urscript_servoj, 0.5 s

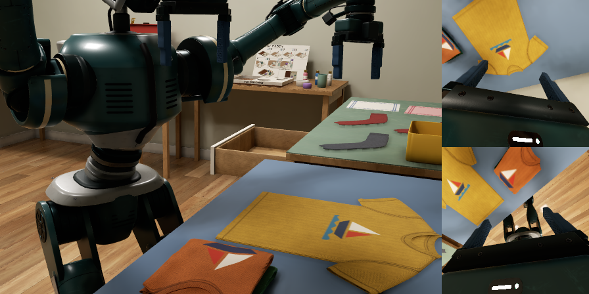R joints 138 18 -97 91 -44 97 -107, 351 -26 1195, 0 0 -100, 0 -100 0, 110. L joints 6 115 14 100 122 -98 8, 358 431 1141, 9 -7 -99, 14 99 -6, 110. Torso joints 354. Base. Camera 1074 -541 1262, -76 60 -25, 62 78 1
servoj([2.4070, 0.3145, -1.6959, 1.5944, -0.7740, 1.6967, -1.8601]) # right
rq_move(0) # right
servoj([0.0981, 2.0083, 0.2510, 1.7481, 2.1234, -1.7019, 0.1408]) # left
rq_move(0) # left
set_torso([0.354])
set_base([0.000, 0.000, 0.0000])

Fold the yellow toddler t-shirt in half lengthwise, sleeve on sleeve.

servoj([2.4070, 0.3145, -1.6961, 1.5931, -0.7741, 1.6982, -1.8608]) # right
servoj([0.3636, 1.6858, -0.0534, 1.6220, 1.8647, -1.6906, -0.4310]) # left
